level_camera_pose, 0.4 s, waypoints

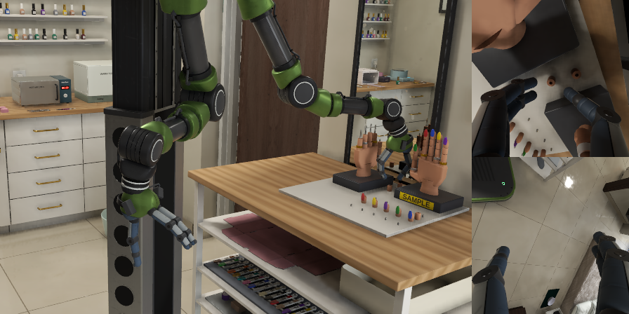R -139 534 1144, 46 87 -19, 80 -50 -33, 126, tips 0 -75 146, 12 74 147, -12 74 147. L 563 568 1893, -12 99 -1, 99 12 7, 41, tips 0 30 145, 12 -28 147, -12 -28 146. Base. Camera 637, 1 27 96, 100 -4 0
R465634536546587481580450467126t500500500i500500500m500500500 L641642723488599499599512507041t500500500i500500500m500500500 B500500500

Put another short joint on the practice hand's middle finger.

L641645723489599499599511509036t500497500i500504500m500504500
